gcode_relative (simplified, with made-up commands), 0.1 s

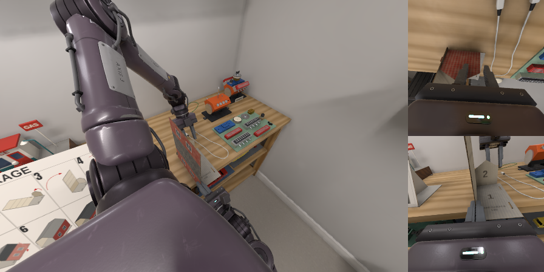R 235 268 43, 3 98 -20, 100 -3 -3, 1. L 329 474 80, -2 -47 -89, 100 -3 0, 36. Base. Head 53 47. Camera 102 66 590, 42 54 -73, 79 -61 0

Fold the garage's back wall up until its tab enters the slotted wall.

T1 G91 G1 X0.0 Y0.0 Z0.0 A0.0 B0.0 C0.0 S1.2
